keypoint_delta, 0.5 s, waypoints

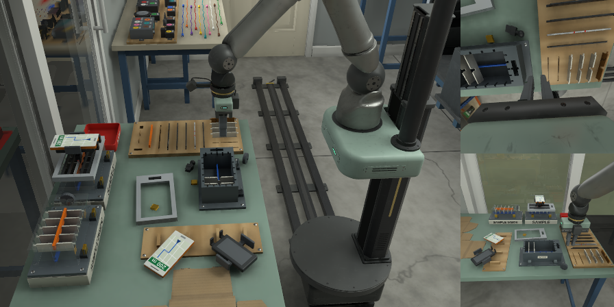R -15 726 1128, 0 100 -1, -7 1 100, 14. Base. Camera 1674, 1 58 81, 100 -1 0

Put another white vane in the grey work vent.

R505542592500499502500499502
